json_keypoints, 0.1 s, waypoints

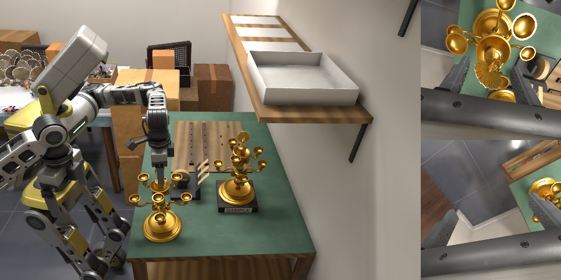R 280 -319 348, 0 0 -100, 0 100 0, 110. L 448 -94 272, 1 -1 -100, -32 95 -2, 63. Base. Camera 735 -818 966, -14 80 -58, 98 21 5
{"right": {"points": [279.6, -319.2, 467.9, 279.6, -384.2, 347.9, 279.6, -254.2, 347.9]}, "left": {"points": [447.4, -92.3, 392.1, 434.9, -54.7, 271.4, 461.9, -133.3, 272.8]}, "base": [0.0, 0.0, 0.000]}

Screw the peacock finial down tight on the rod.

{"right": {"points": [279.0, -320.2, 468.0, 279.0, -385.2, 348.0, 279.0, -255.2, 348.0]}, "left": {"points": [452.2, -93.1, 392.1, 449.2, -53.7, 271.4, 456.3, -136.5, 272.8]}}
